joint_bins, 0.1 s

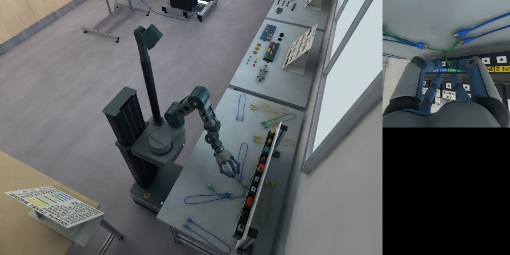R joints -78 78 28 137 26 -35 -14, 551 32 100, 74 -37 -56, 67 45 59, 32, tips 0 -26 158, 26 0 157, 0 25 157, -26 0 157. Torso joints 582. Base. Camera 589 -611 1385, -27 53 -81, 90 44 -1

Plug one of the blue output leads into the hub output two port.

125 120 132 117 139 149 143 51 128 128 128 128 128 128 128 128 128 128 128 128 128 128 128 128
